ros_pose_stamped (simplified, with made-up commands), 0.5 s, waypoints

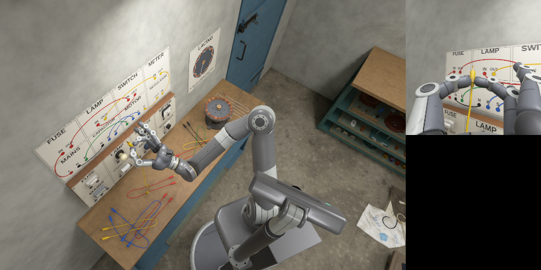R 479 432 1395, 51 74 43, 82 -57 0, 5, tips 0 -16 159, 30 95 176, 0 12 160, -30 94 176. Base. Camera -116 444 2381, 46 -26 -85, -39 -92 7
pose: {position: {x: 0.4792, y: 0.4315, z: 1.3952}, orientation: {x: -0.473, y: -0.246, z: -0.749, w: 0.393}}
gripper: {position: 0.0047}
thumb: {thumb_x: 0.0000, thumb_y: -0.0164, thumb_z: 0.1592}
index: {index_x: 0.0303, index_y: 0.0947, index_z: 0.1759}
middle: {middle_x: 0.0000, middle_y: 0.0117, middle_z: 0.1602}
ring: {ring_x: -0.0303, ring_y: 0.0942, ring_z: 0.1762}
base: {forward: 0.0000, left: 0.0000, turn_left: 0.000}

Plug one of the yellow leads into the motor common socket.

pose: {position: {x: 0.4935, y: 0.3924, z: 1.3359}, orientation: {x: -0.544, y: -0.281, z: -0.701, w: 0.367}}
gripper: {position: 0.0000}
thumb: {thumb_x: 0.0000, thumb_y: -0.0059, thumb_z: 0.1527}
index: {index_x: 0.0303, index_y: 0.0949, index_z: 0.1758}
middle: {middle_x: 0.0000, middle_y: -0.0028, middle_z: 0.1518}
ring: {ring_x: -0.0303, ring_y: 0.0936, ring_z: 0.1760}
base: {forward: 0.0001, left: 0.0000, turn_left: 0.000}
